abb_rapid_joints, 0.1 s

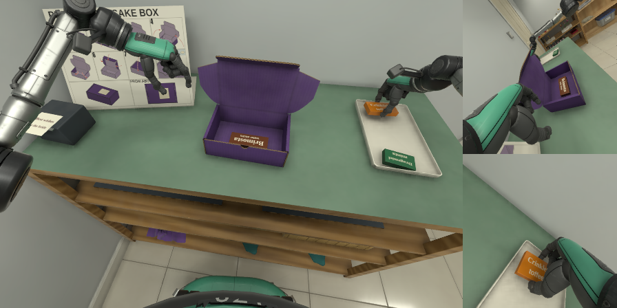R joints 64 43 -43 45 59 -53 -2, 674 -464 38, 1 0 -100, 100 -9 1, 30, tips 15 13 125, 15 73 125, 6 44 66, -10 40 59, -21 40 53. L joints 60 36 -30 76 93 -88 -55, 564 173 170, 3 -20 -98, -17 96 -21, 34, tips 15 -13 124, 15 -80 125, 6 -44 75, -10 -40 66, -21 -39 60. Torso joints 274. Base. Head 3 47. Camera 120 4 471, 61 3 -79, 5 -100 0
T_ROB_R: MoveAbsJ [64.3,43.0,-43.2,45.5,58.9,-52.9,-2.4], vmax, fine, tool0;
T_ROB_R: g_MoveTo 30.4;
T_ROB_R: Set_thumb [14.8,12.9,124.5];
T_ROB_R: Set_index [15.2,72.8,125.3];
T_ROB_R: Set_middle [6.2,43.8,66.5];
T_ROB_R: Set_ring [-9.6,40.5,58.9];
T_ROB_R: Set_little [-21.2,39.9,53.2];
T_ROB_L: MoveAbsJ [60.2,35.8,-30.3,76.0,93.0,-88.0,-55.0], vmax, fine, tool0;
T_ROB_L: g_MoveTo 33.9;
T_ROB_L: Set_thumb [15.1,-13.2,124.0];
T_ROB_L: Set_index [14.8,-80.4,125.2];
T_ROB_L: Set_middle [5.8,-43.8,74.6];
T_ROB_L: Set_ring [-9.8,-40.0,66.2];
T_ROB_L: Set_little [-21.5,-39.3,59.6];
Set_torso [274.0];
Set_base [0.0,0.0,0.0];
Set_head [2.9,47.1];

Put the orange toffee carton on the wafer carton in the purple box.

T_ROB_R: MoveAbsJ [66.1,46.7,-43.8,53.1,58.7,-58.4,2.1], vmax, fine, tool0;
T_ROB_R: g_MoveTo 16.0;
T_ROB_R: Set_thumb [15.2,24.3,123.5];
T_ROB_R: Set_index [16.3,62.2,123.4];
T_ROB_R: Set_middle [6.2,43.8,63.5];
T_ROB_R: Set_ring [-9.7,41.3,57.3];
T_ROB_R: Set_little [-21.2,40.8,51.2];
T_ROB_L: MoveAbsJ [60.2,35.9,-30.3,76.2,93.1,-88.1,-54.9], vmax, fine, tool0;
T_ROB_L: g_MoveTo 34.4;
T_ROB_L: Set_index [15.0,-80.9,125.2];
T_ROB_L: Set_middle [5.8,-43.8,73.8];
T_ROB_L: Set_ring [-9.9,-40.0,66.3];
T_ROB_L: Set_little [-21.4,-38.6,59.1];
Set_head [3.0,47.1];
